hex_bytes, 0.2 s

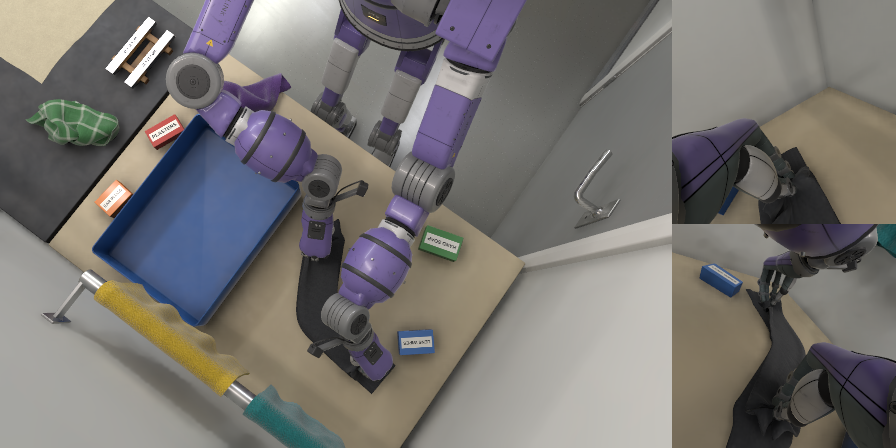R -32 1274 143, -4 100 -1, -14 -2 -99, 0, tips 14 39 125, 21 50 125, 5 50 126, -12 47 122. L 57 1274 -118, -14 98 -13, -74 -2 67, 0, tips 15 -38 125, 21 -52 126, 4 -50 126, -12 -46 122. Base. Camera 1302, 0 99 15, 100 0 0

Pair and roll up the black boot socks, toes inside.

8177F684E828854800FFF8008008008008008008008008008008008007DD7EF83B8317D77EFFFF800800800800800800800800800800800800800800800
